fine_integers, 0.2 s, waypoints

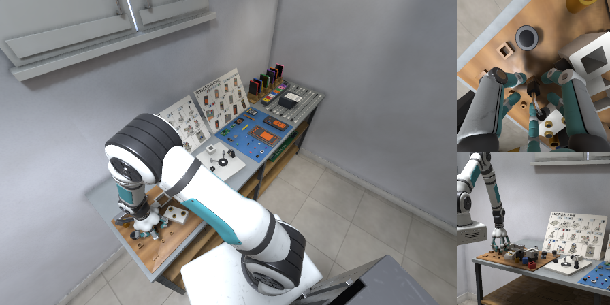R 435 293 50, 0 0 -100, 36 -93 0, 52, tips 0 -34 146, 32 -10 147, 20 28 147, -20 28 147, -32 -10 147. Base. Camera 11 152 904, 58 -32 -75, -48 -88 0
43492,29339,5032,-30860,-5718,40,5203,0,-3407,14634,3233,-1004,14655,1999,2754,14667,-1976,2762,14663,-3215,-1030,14657,0,0,0

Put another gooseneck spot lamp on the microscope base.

43536,29561,4925,-30861,-5719,39,4102,0,-2806,14634,2533,-804,14655,1599,2154,14667,-1576,2162,14663,-2515,-830,14657,-16,17,0
